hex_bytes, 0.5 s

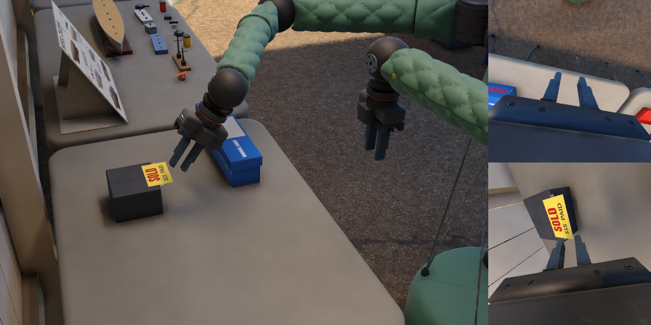R -150 721 1101, -54 82 -19, 78 57 26, 20. L 280 654 1051, 0 100 0, 32 0 -95, 32. Camera 836, 0 55 84, 100 0 0

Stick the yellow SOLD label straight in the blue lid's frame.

8107F694E7F58167F4D0B8007FA800800800802B54
